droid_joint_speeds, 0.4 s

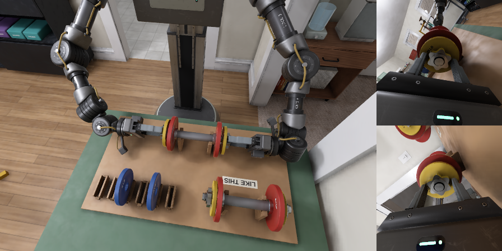R joints 52 24 -77 67 -17 46 -25, 572 12 907, -1 100 0, -35 0 -94, 61. L joints 54 37 -100 42 58 80 -145, 573 259 907, 1 -100 0, -34 0 -94, 61. Torso joints 754. Camera 921 171 1500, -55 -9 -83, -15 99 -1

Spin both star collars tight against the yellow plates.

[0.05, 0.01, -0.17, 0.02, 0.22, 0.00, -0.55, 0.44, 0.05, 0.07, -0.04, 0.16, -0.28, -0.06, 0.45, 0.45, 0.000]
